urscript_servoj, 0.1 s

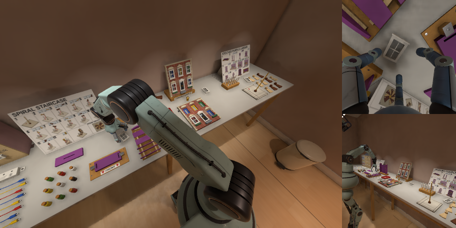R joints -28 54 74 -3 48 -78, 540 295 60, 1 0 -100, -31 95 0, 85, tips 0 -51 147, 44 25 147, -44 26 146. Torso joints 318. Base. Camera 35 173 745, 55 -31 -78, -49 -87 0
servoj([-0.4937, 0.9432, 1.2910, -0.0503, 0.8355, -1.3582])
rq_move(102)
set_thumb([0.000, -0.051, 0.147])
set_index([0.044, 0.025, 0.147])
set_middle([-0.044, 0.026, 0.146])
set_torso([0.318])
set_base([0.000, 0.000, 0.0000])

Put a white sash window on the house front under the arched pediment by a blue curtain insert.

servoj([-0.4917, 0.9597, 1.2938, -0.0506, 0.8156, -1.3595])
rq_move(100)
set_thumb([0.000, -0.051, 0.146])
set_index([0.045, 0.025, 0.147])
set_middle([-0.045, 0.026, 0.146])
